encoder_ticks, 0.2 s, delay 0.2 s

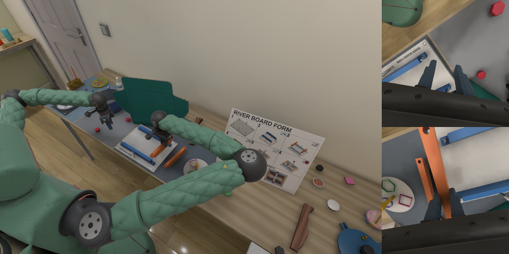R joints 112 53 -113 130 -84 78 89, 583 -199 137, -1 -1 -100, 26 97 -1, 17. L joints 89 53 -86 130 -89 93 21, 582 174 153, 0 0 -100, 83 56 0, 36. Torso joints 661. Base. Camera 23 -593 1039, 61 25 -75, 36 -93 -1
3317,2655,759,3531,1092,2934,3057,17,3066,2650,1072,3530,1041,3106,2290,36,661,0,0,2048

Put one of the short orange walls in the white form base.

3294,2619,757,3520,1070,2909,3045,0,3066,2650,1072,3532,1042,3106,2291,36,660,0,0,2048
